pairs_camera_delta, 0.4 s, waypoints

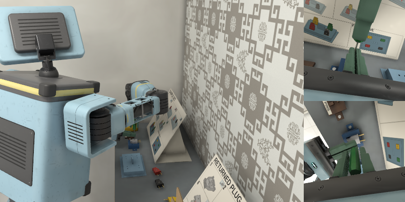R -97 133 1587, -1 94 35, 100 0 1, 26. L -103 187 1605, 97 15 18, 12 35 -93, 2. Base. Camera 812, 1 -94 -35

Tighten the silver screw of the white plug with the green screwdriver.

R: position x=+0 y=+0 z=+0 rotation rx=-0.1 ry=-2.0 rz=-0.9 grip=-26 | L: position x=+0 y=+0 z=+0 rotation rx=-0.1 ry=-0.1 rz=+0.1 grip=+2 | base forward=+0 left=+0 turn_left=+0.0
